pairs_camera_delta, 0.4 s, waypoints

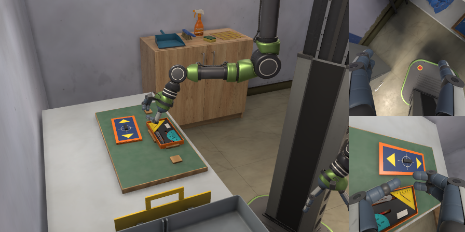R -125 -10 1335, -70 44 57, -23 -89 40, 22, tips 0 -20 130, 12 19 131, -12 19 131. L 531 337 1058, -9 100 3, -84 -9 54, 126, tips 0 75 145, 12 -74 147, -12 -74 147. Camera 1555, 0 -87 -50

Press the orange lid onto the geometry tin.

R: position x=-42 y=-2 z=+20 rotation rx=-28.6 ry=+18.8 rz=+25.7 grip=+1 thumb thumb_x=+0 thumb_y=+0 thumb_z=+0 index index_x=+0 index_y=+0 index_z=+0 middle middle_x=+0 middle_y=+0 middle_z=+0 | L: position x=+0 y=+0 z=+0
